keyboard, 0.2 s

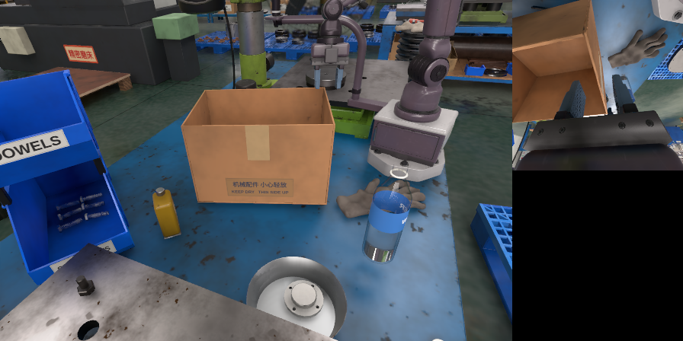R 184 285 818, -2 98 -19, 100 0 -9, 46. Camera 591, -3 57 82, 100 6 0

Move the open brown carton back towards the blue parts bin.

> f3 s1
